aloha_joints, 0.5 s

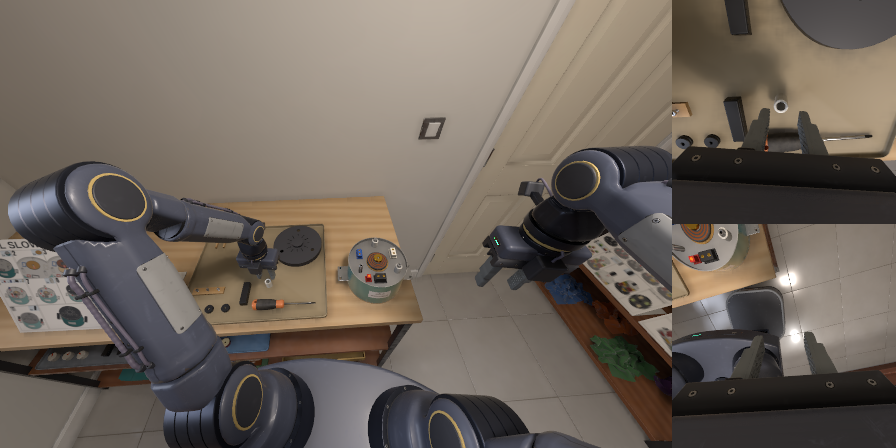R joints -6 -15 5 106 -18 92 11, 282 -263 1223, 0 0 -100, 0 -100 0, 48. L joints 8 27 -3 115 -30 38 16, 398 279 937, 0 0 -100, 5 -100 0, 34. Torso joints 579. Base. Camera 50 9 1592, 67 7 -74, 11 -99 0
[0.133, 0.470, -0.060, 2.015, -0.528, 0.662, 0.280, 0.30, -0.103, -0.256, 0.091, 1.855, -0.319, 1.608, 0.190, 0.43, 0.579, 0.000, 0.000, 0.000]

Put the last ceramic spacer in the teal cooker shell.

[0.143, 0.513, -0.081, 2.022, -0.552, 0.605, 0.290, 0.30, -0.103, -0.257, 0.092, 1.856, -0.319, 1.609, 0.190, 0.43, 0.579, 0.000, 0.000, 0.000]
